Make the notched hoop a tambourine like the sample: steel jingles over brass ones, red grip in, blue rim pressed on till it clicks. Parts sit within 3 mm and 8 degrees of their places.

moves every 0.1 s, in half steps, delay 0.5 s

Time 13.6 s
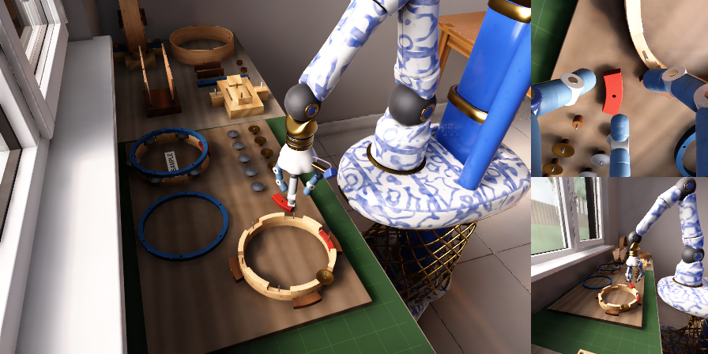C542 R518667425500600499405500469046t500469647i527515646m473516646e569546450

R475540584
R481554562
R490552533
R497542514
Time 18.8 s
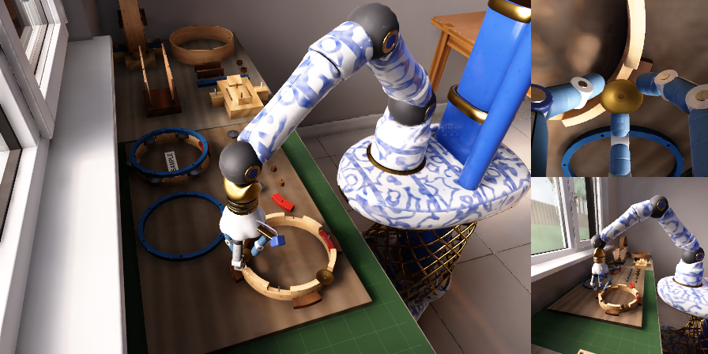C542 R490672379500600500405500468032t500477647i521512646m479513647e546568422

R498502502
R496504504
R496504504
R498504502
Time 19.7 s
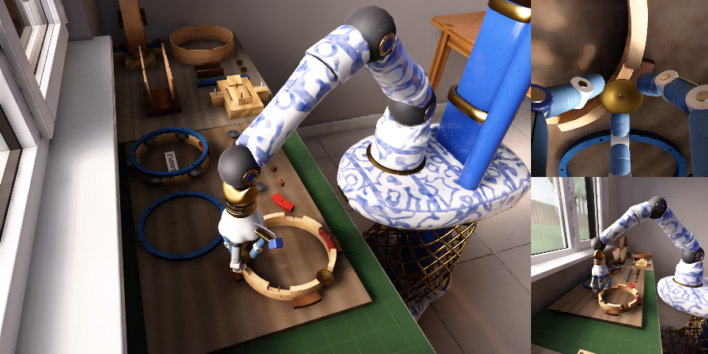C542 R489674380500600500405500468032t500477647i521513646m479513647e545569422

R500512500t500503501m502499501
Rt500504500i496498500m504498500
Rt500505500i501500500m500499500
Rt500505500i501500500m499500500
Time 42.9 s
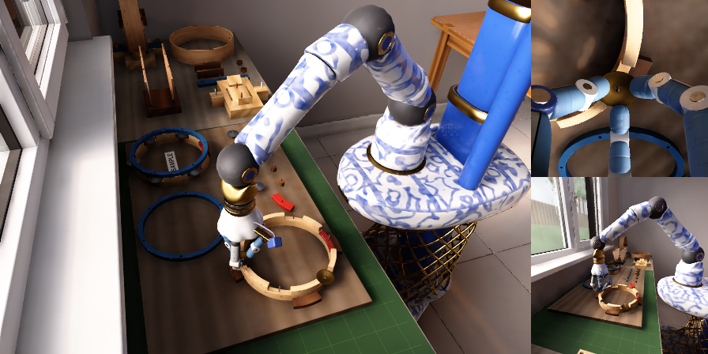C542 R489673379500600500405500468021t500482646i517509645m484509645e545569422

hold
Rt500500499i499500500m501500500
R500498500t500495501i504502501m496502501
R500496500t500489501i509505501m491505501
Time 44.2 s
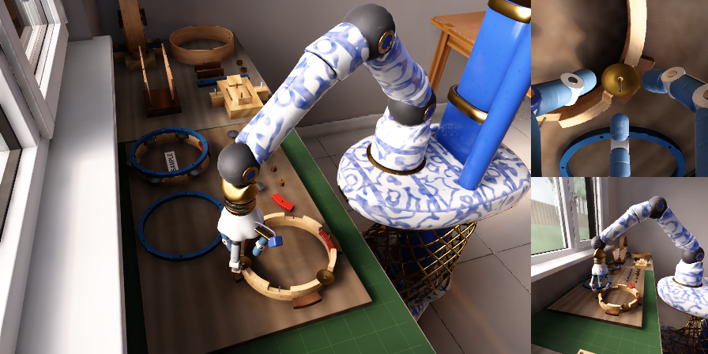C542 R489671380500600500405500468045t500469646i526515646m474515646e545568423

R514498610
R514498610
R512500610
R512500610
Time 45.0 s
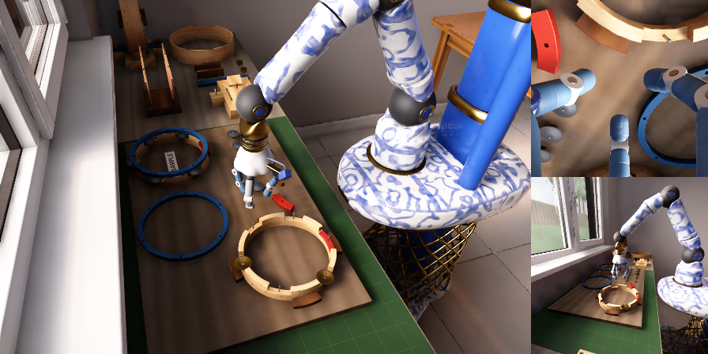C542 R495667423500600499405499468047t500469646i527516646m473516646e554553445

R514508610
R513520604
R511538588
R509552565
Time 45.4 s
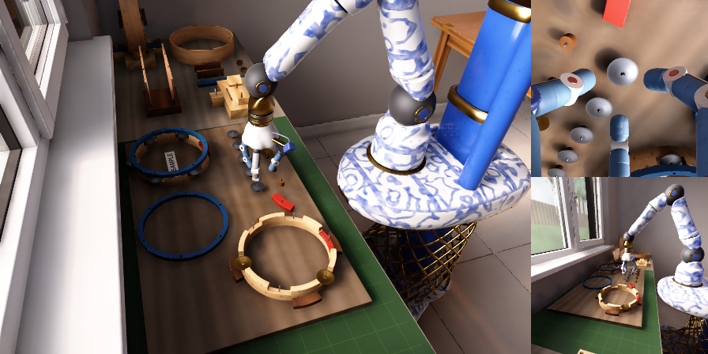C542 R498667447500600499405500468047t500469646i527516646m473516646e558550454

R504552537
R501542514
R502524502
hold
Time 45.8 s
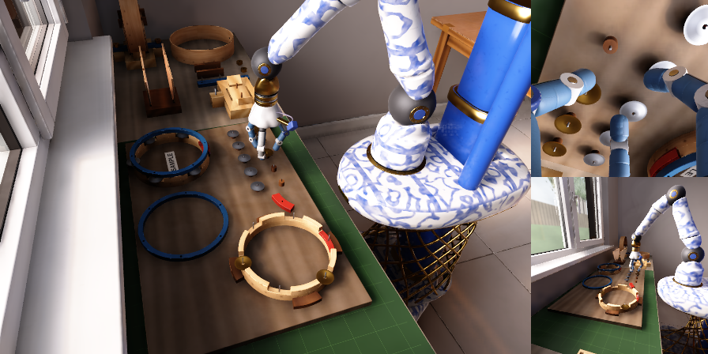C542 R501669470500600499405500468047t500469646i527516646m473516646e558549462

hold
hold
Rt500502500i498499500m502499500
Rt500505500i496498500m504498500
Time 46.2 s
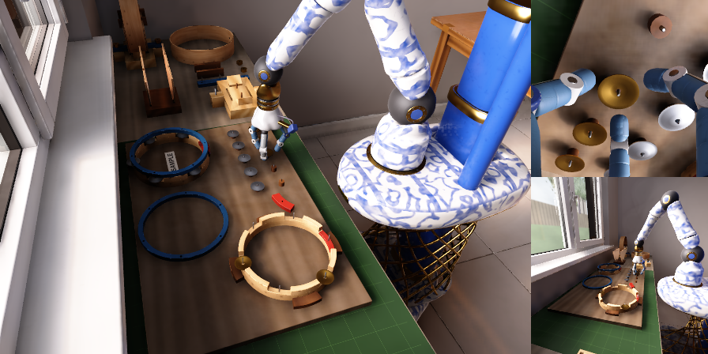C542 R502680479500600499405500468047t500469646i527516646m473516646e550553465

hold
Rt500505500i496498500m504498500
Rt500505500i496497500m504498500
Rt500505500i496497500m504498500
Rt500499500i496497500m501499500
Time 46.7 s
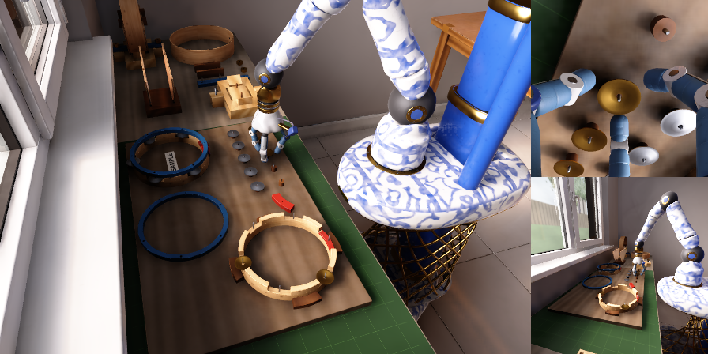C542 R502681479500600500405500468046t500469646i527516646m473515646e550553465

Rt500501499i498499499m502499499
R498496500t500504498i496498498m505497498
R500482500
R500464498t500504499
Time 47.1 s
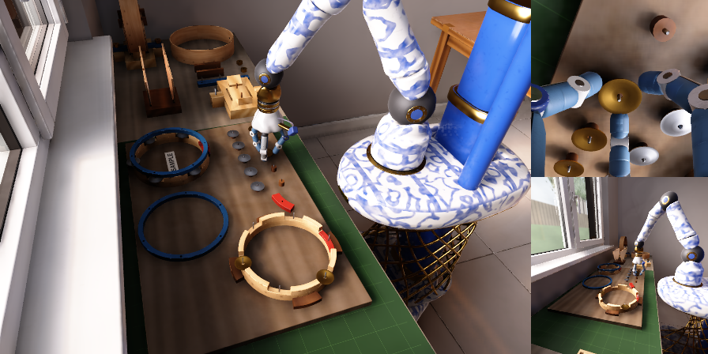C542 R502681479500600500405500468035t500475647i522513646m477513646e550553465

R504444484
R510432465
R519444434
R524464410
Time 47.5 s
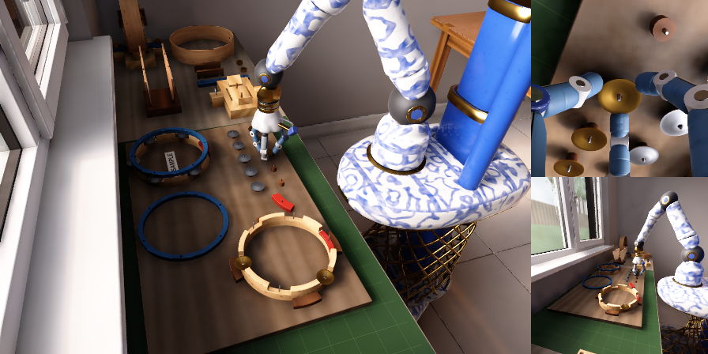C542 R502680479500600500405500468033t500476646i521512646m478513647e550553465

R525480396
R528492392
R528498392
R528500390
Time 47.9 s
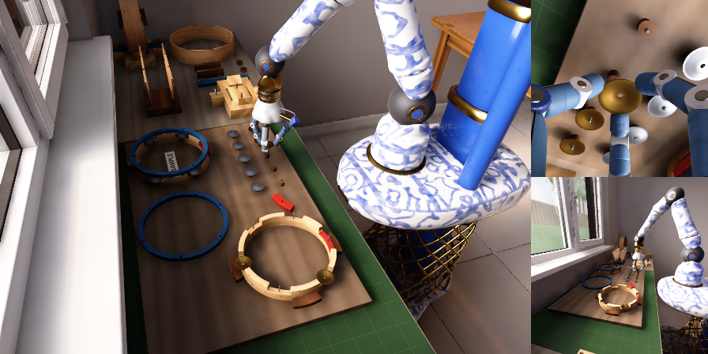C542 R503669476500600500405500468032t500476646i521512646m478513646e559549463

R528500390
R528500392
R527500398
R526500404
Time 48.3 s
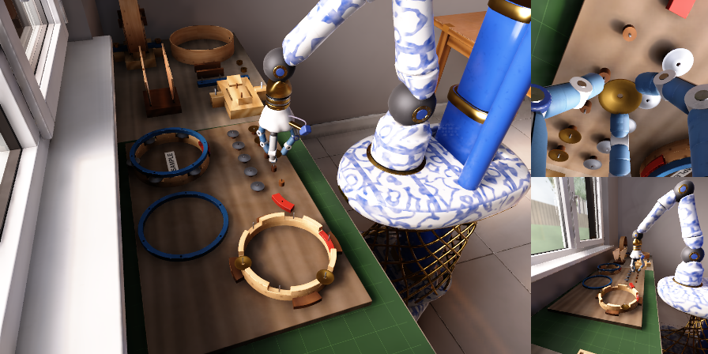C542 R509664455500600500405500468032t500476646i521512646m478513646e568546458

R520500424
R514500445
R507500471
hold
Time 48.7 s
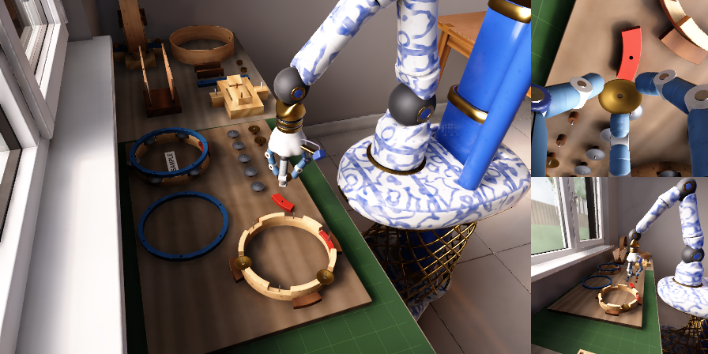C542 R514664431500600501405500468032t500476646i521512646m478513646e570546453

Ri496499499m504496498
hold
R500502500
R502514498
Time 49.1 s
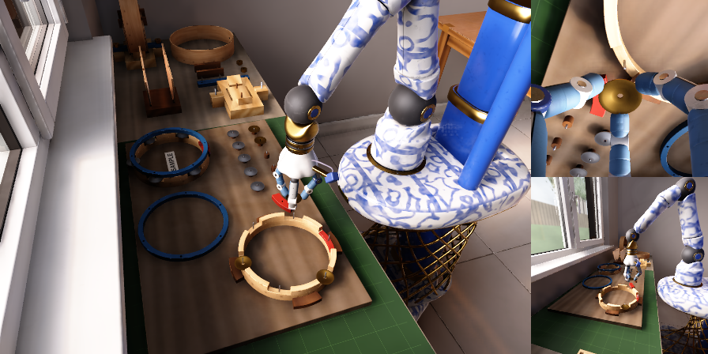C542 R519664414500600500405500468032t500476646i521512646m478513646e569547448

R504528498
R504532498
R502528500
R500520500
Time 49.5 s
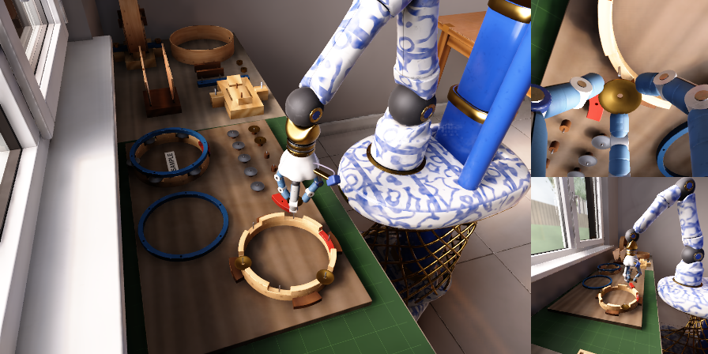C542 R519664413500600500405500468032t500476646i521512646m478512646e569547448

R500514500
hold
hold
hold
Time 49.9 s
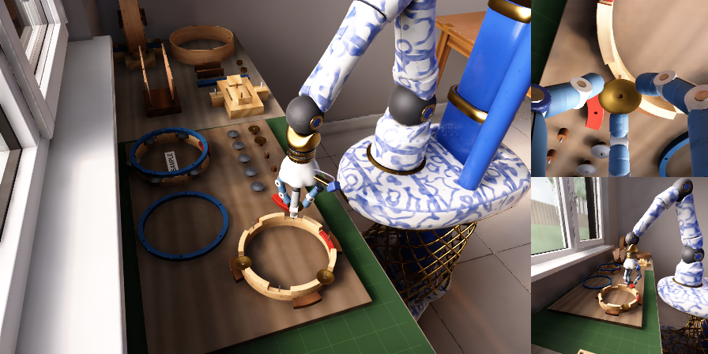C542 R520669413500600500405500468032t500476646i520512646m478512646e566548446

R500500502
hold
hold
hold
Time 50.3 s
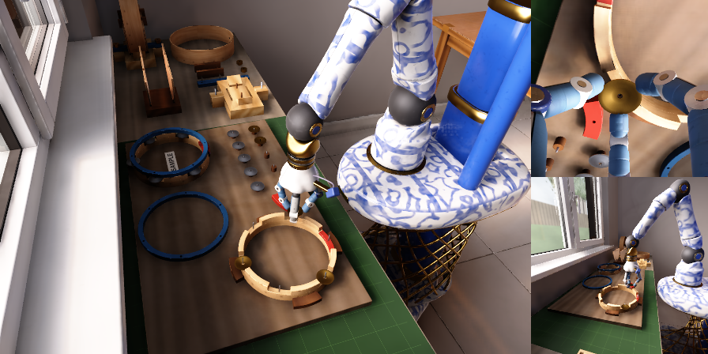C542 R520672413500600500405500468032t500476646i520512646m478512646e564549445

hold
R498500500
R498502502
R498504502m505498498
hold
R498504500i497498498
R498504502
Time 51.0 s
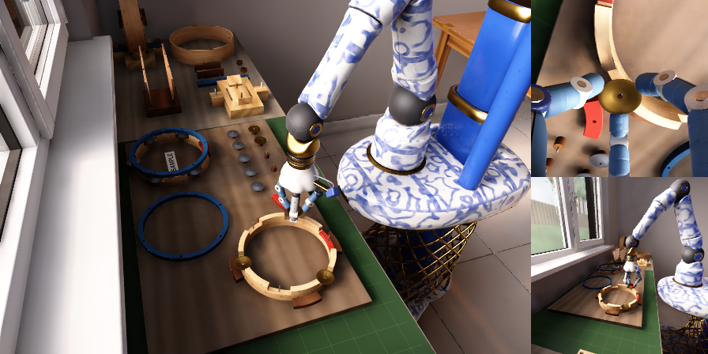C542 R520672413500600500405500468032t500476646i520512646m478512646e564549445

R500506502
R502510500
R500516498
R500518500
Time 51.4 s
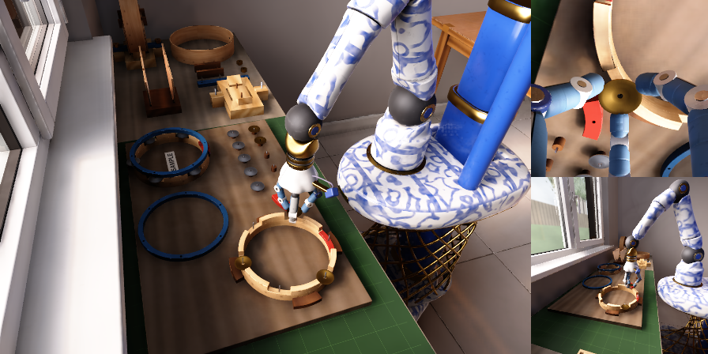C542 R519673413500600500405500468032t500476646i521512646m478513646e563549444

R500516500
R500512500
R500506500
hold
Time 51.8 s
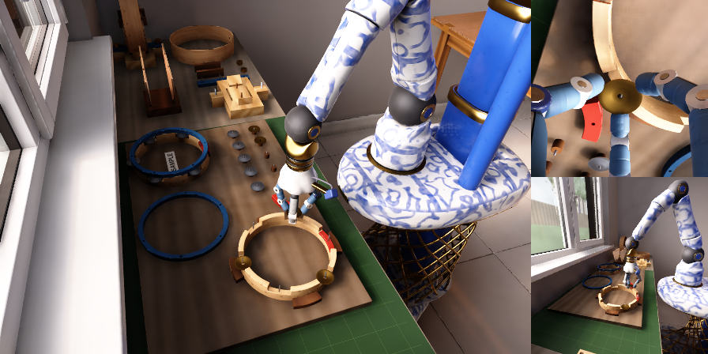C542 R519675413500600500405500468032t500476646i521512646m478513646e562550444

R500500500
hold
Rt500502499i498499500m503497499
R500498500t500501500i499500500m501499500
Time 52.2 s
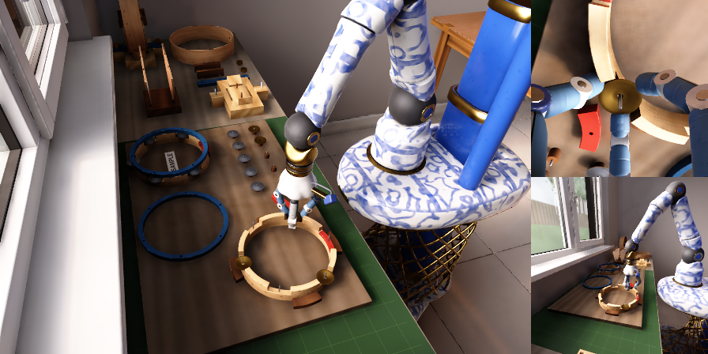C542 R519678413500600500405500468032t500476646i521512646m478513646e560551442

R500496500t500499500i501500500m499500500
R500496500t500499500i501501500m499501500
R500492500t500498500i502501500m498501500
R500476502t500497500i502501500m498501500
R499458508t500494500i504502500m496502500
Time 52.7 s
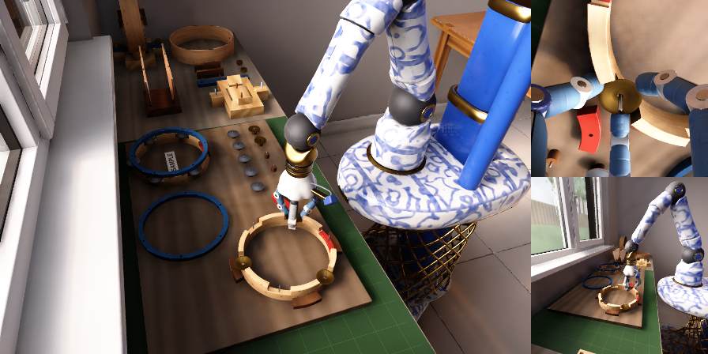C542 R519679413500600500405500468032t500476646i521512646m478513646e560551442

R491452531500492500500
R484456559500482500500i503502500
R477474584502472500500
R473490598502466500500
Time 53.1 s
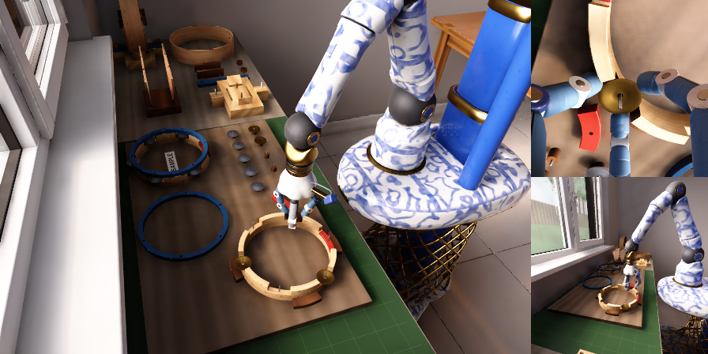C542 R519677413500600500405500468036t500475647i523513646m477514646e561551443

R471500603502462500500
R471500603502462500500
R471500603502462500500
R471500603502462500500
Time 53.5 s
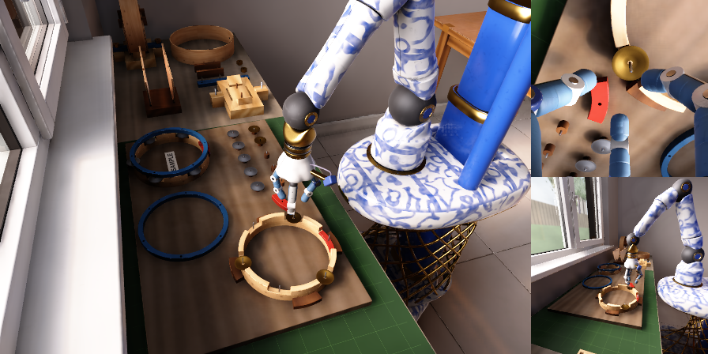C542 R517668420500600499407500462045t500469647i526515646m473516647e567547449

R471500603502462500500
R471500602502462500500
R471500603502462500500
R471502603502462500500
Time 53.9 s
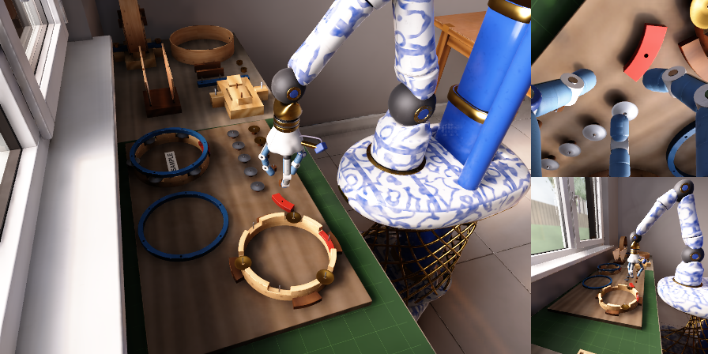C542 R512667441500600500421500439046t500469647i527515646m473516647e567546456

R471508602502460500500
R471518598502462500500e461518530
R477536584502464502500
R483552565502468502500
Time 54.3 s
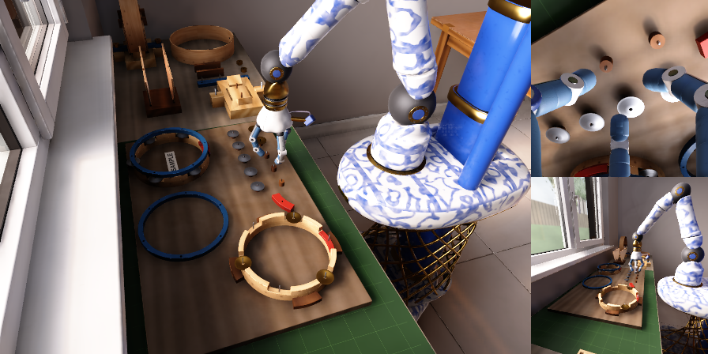C542 R506667464500600500441500419046t500469647i527515646m473516647e564547462

R490552537502482500500
R495544513
R498524502
R500508500500500502500
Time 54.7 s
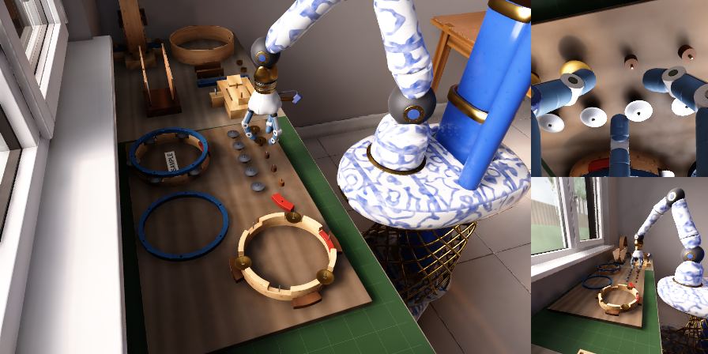C542 R500669486501600500467500406046t500469647i527515646m473516647e556550469

hold
hold
hold
hold
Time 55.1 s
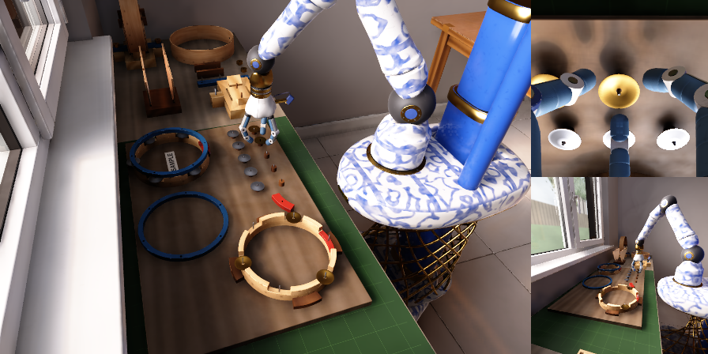C542 R497679495501600500481500402046t500469647i527515646m473516647e547556475

Rt500505500i496498500m504497500
hold
Rt500505500m504498500
Rt500505500i496498500m504498500
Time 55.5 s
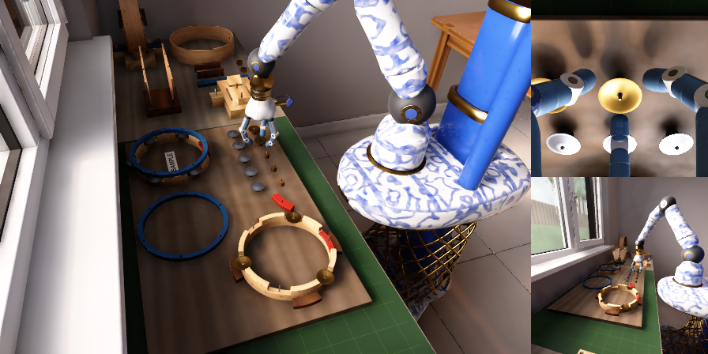C542 R497681495500600500481500402046t500469647i527515646m473516647e547556476

Rt500505500i496498500m504498500
Rt500505500m504498500
Rt500502499i498499499m503498499
Rt500503498i496497498m505497498
R500490498
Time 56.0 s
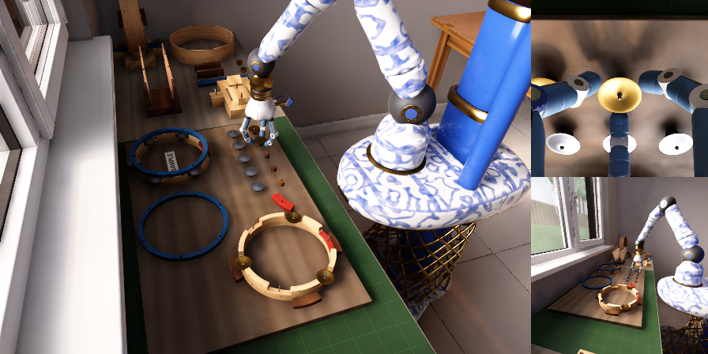C542 R497680495500600500481500402037t500474647i523513646m477513647e547556476

R500474498
R501454492i497498499m504498498
R500438478
R499438452
R498452421
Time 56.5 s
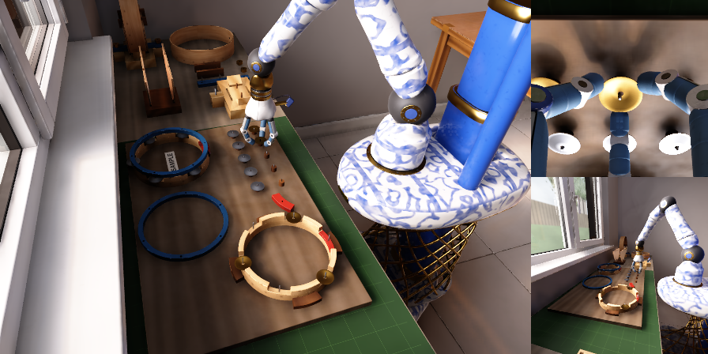C542 R497680495500600500481500402033t500477647i522513646m478513647e547556476

R499472399
R497486393
R497494393
R496498391
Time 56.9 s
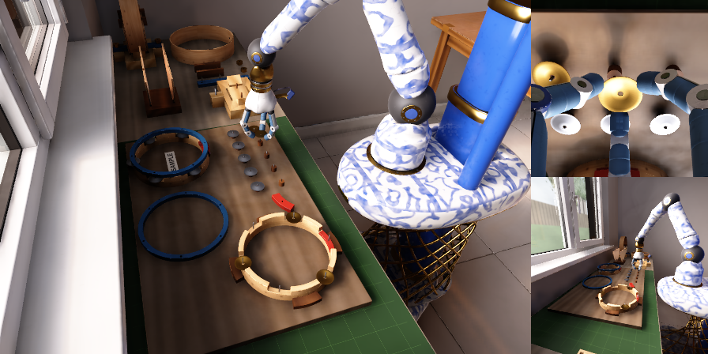C542 R497671493500600500481500402033t500476646i522512646m479512646e553552473

R498500391
R498500391
R498500391
R498500389
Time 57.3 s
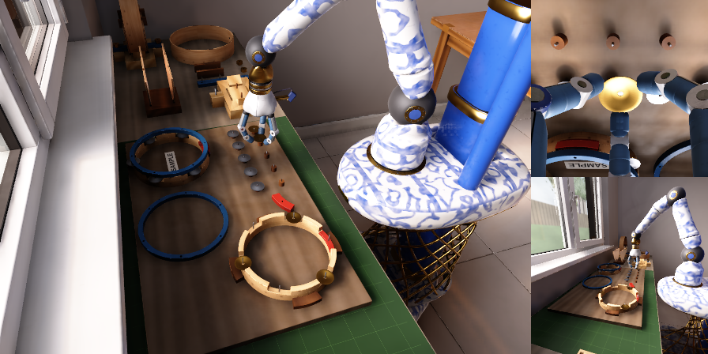C542 R497664473500600501481500402033t500477646i522512646m479512646e559549465

R498500391
R498500391
R497500395
R498500401
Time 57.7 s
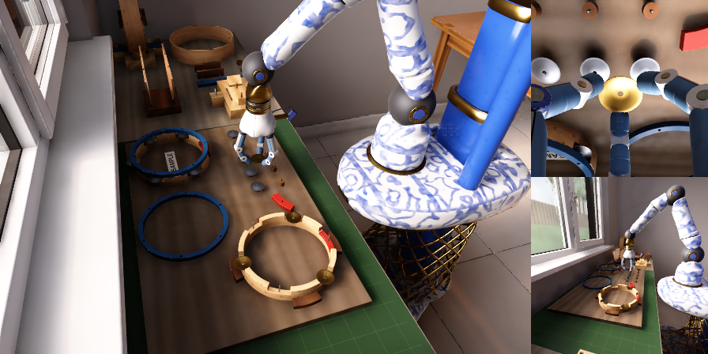C542 R496664450500600501481501402033t500477646i522512646m479512646e558549458

R499500413
R499500434i496499498
R498500460
R498498484
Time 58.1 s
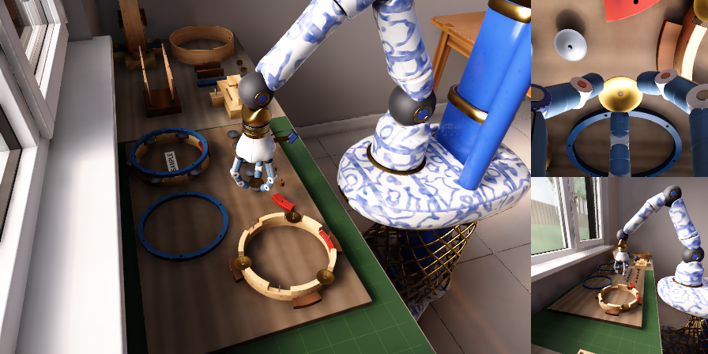C542 R495664426500600501481501402033t500477646i522512646m479512646e555552451

R500498496
hold
hold
R502516504
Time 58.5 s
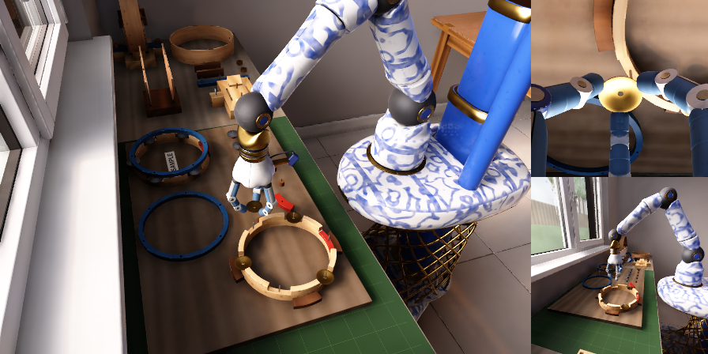C542 R495664407500600501481501402033t500477646i522512646m479512646e551555443

R502532504
R502534502
R500526500
R500518502
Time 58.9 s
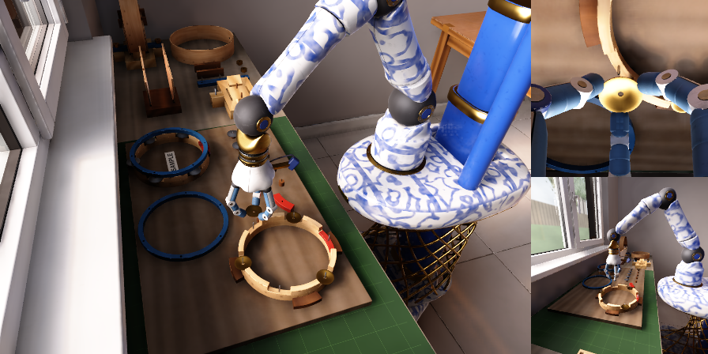C542 R494664405500600500481500402033t500477646i522513646m479513646e551556442

R500514500
R500508500
hold
hold
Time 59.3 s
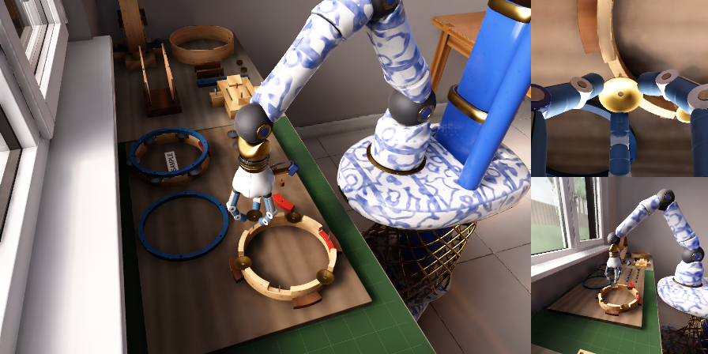C542 R495669405500600500481500402033t500477646i522513646m479513646e549557441

hold
hold
hold
hold
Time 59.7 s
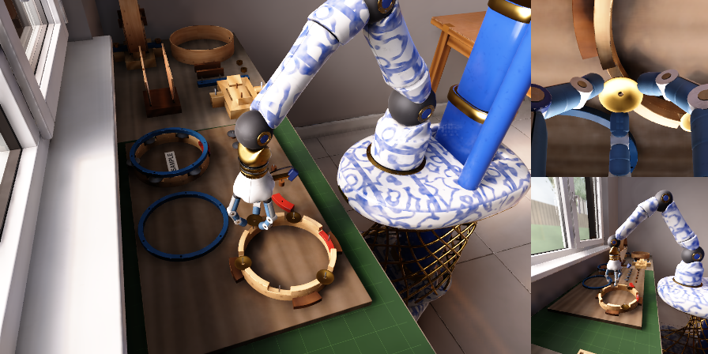C542 R495672405500600500481500402033t500477646i522513646m479513646e547558440

hold
Ri497497499
hold
R498500500
R498502502
R498504502
R498504500
R498504498
R500504500
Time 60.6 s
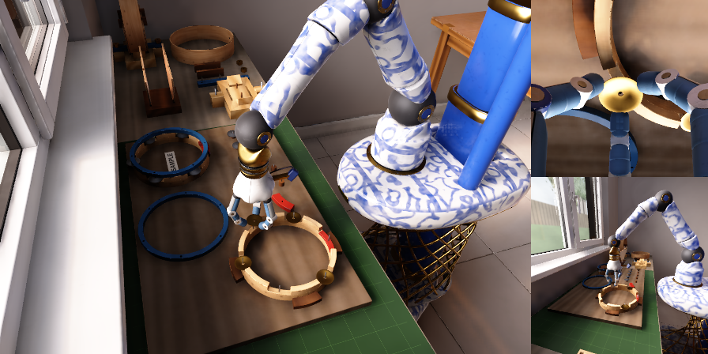C542 R495672405500600500481500402033t500477646i522512646m479513646e547558440

R500508500
R500512500
R500516500i496499499m503497499
R500518500
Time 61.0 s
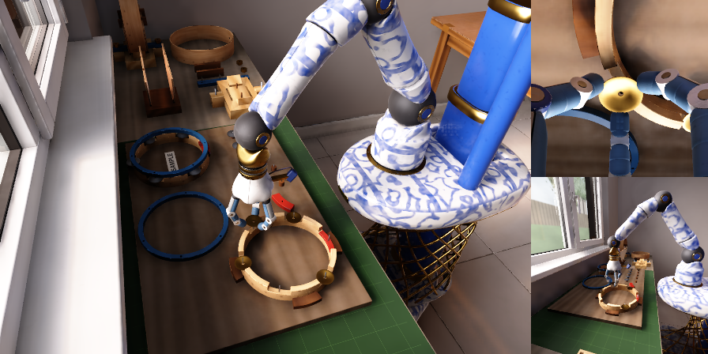C542 R494673405500600500481500402033t500477646i522512646m479513646e547559440

R500516500
R500510500
hold
hold
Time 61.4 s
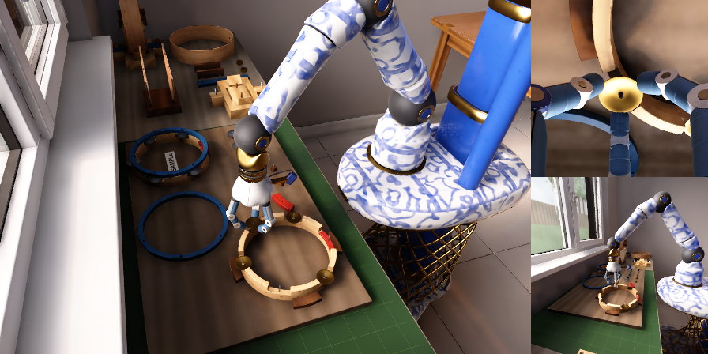C542 R494675405500600500481500402033t500477646i522512646m479513646e546559440

hold
Rt500501499i498499499m502499499
R500498500t500501500i499500500m501500500
R500496500t500499500i501500500m499500500
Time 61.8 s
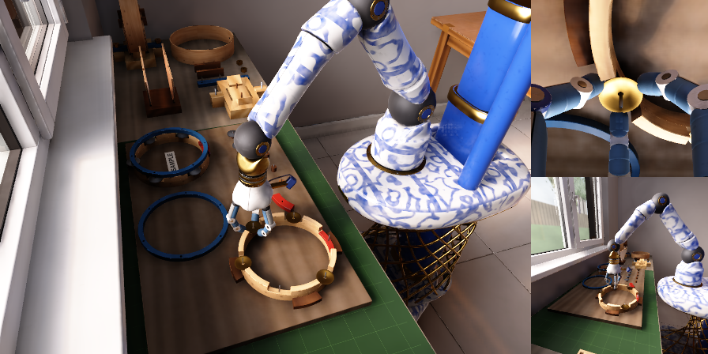C542 R494678405500600500481500402033t500477646i522513646m478512647e544561439

R500492500t500498500i502501500m498501500
R500476502t500498500i502501500m498501500
R499460506t500497500i503502500m497501500
R501452528t500495500i504502500m496502500
R498454554t500495500i503501500m497502500
R497472582
R498490598
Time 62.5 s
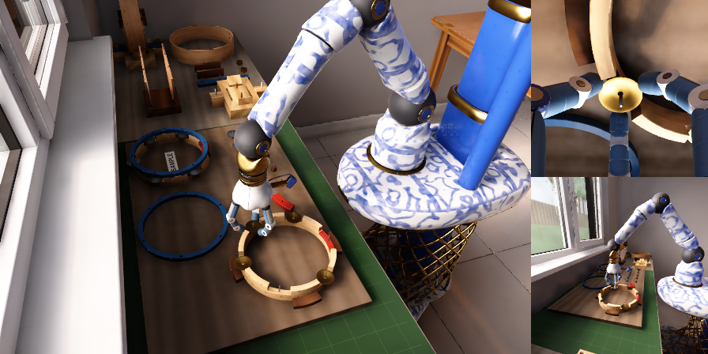C542 R494677405500600500481500402036t500475646i523513646m477513647e545560439

R497498606
R497500606
R497500606
R497500606
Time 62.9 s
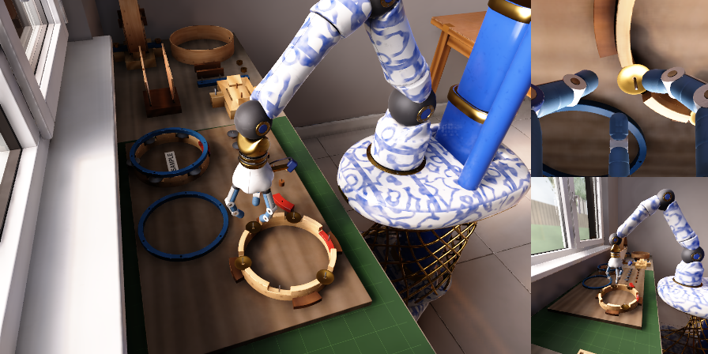C542 R494668411499600500481500402044t500470646i526515646m473515647e550556444

R497500606
R497500604
R497500604
R497500606
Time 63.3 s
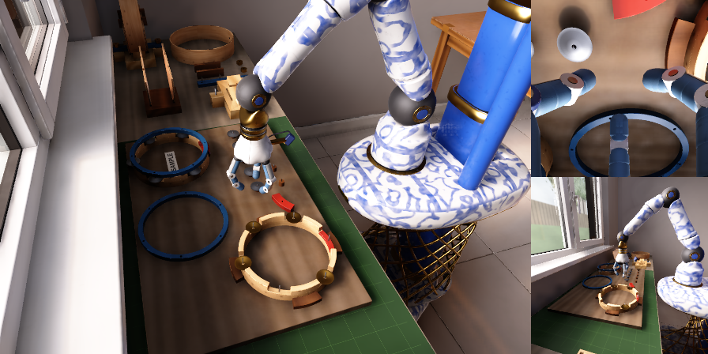C542 R494667433500600500481499402046t500469646i527515646m473515647e553552454

R497500606502498500500
R497500606
R497498604
R497500606
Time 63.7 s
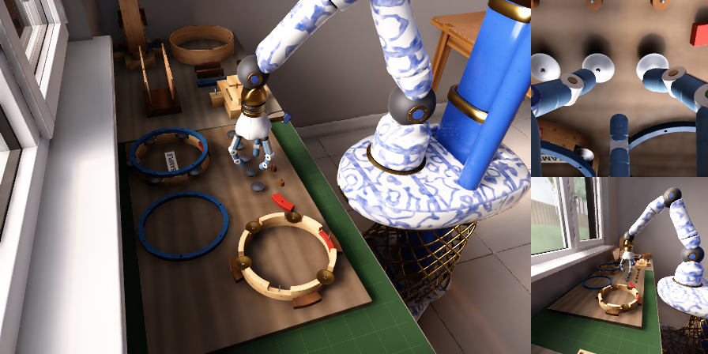C542 R493667456500600499481499402046t500469646i527515646m473515647e554551462

R497510604e480516532
R497522600
R497540582
R500552560
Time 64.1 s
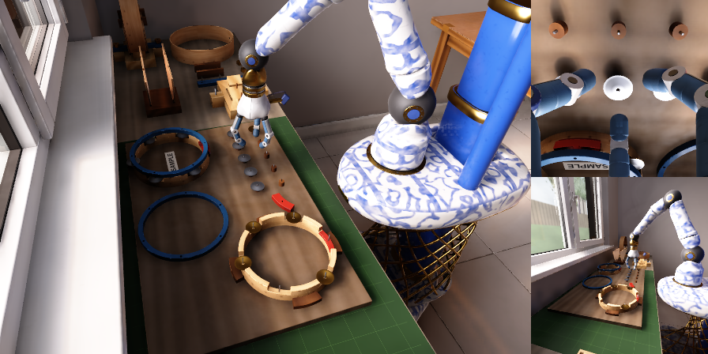C542 R493667479500600500482499402046t500469646i527515646m473515647e554552469

R499550532
R499538512
R500522502
hold
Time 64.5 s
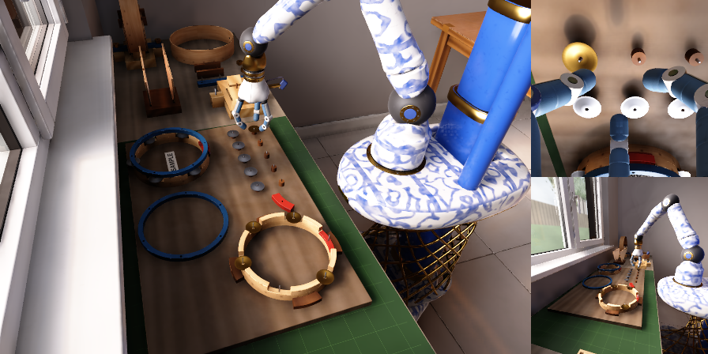C542 R492669501500600499482499402046t500469646i527515646m473515647e550555477

hold
hold
Rt500504501i496498501m505498500
hold
